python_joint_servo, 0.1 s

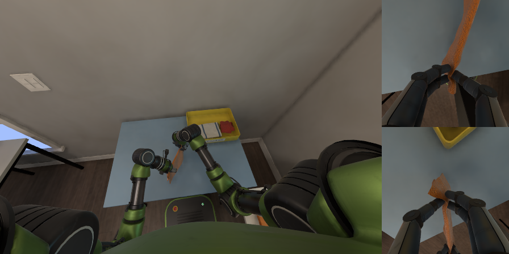R joints -26 1 111 21 -78 148, 457 5 960, 1 0 -100, -51 -86 0, 0, tips 0 -9 146, 12 8 147, -12 7 147. L joints -13 -18 130 41 -108 96, 323 97 961, 9 0 -100, -33 -94 -3, 1, tips 0 20 144, 12 2 145, -12 2 145. Torso joints 718. Base. Head -8 56. Camera 102 -10 1712, 55 -8 -83, -14 -99 0
right.servo_j([-0.454, 0.024, 1.944, 0.370, -1.367, 2.591])
right.gripper.move(0.000)
right.move_thumb(0.000, -0.009, 0.146)
right.move_index(0.012, 0.008, 0.147)
right.move_middle(-0.012, 0.007, 0.147)
left.servo_j([-0.227, -0.312, 2.270, 0.712, -1.877, 1.677])
left.gripper.move(0.001)
left.move_thumb(0.000, 0.020, 0.144)
left.move_index(0.012, 0.002, 0.145)
left.move_middle(-0.012, 0.002, 0.145)
torso.move(0.718)
base.move(0.000, 0.000, 0.000)
head.move(-0.138, 0.978)

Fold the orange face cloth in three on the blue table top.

right.servo_j([-0.450, 0.014, 1.967, 0.351, -1.377, 2.617])
right.move_thumb(0.000, 0.004, 0.139)
right.move_index(0.012, -0.002, 0.143)
right.move_middle(-0.012, -0.003, 0.142)
left.servo_j([-0.235, -0.306, 2.277, 0.715, -1.900, 1.672])
left.gripper.move(0.000)
left.move_thumb(0.000, 0.011, 0.141)
left.move_index(0.012, 0.010, 0.141)
left.move_middle(-0.012, 0.009, 0.142)
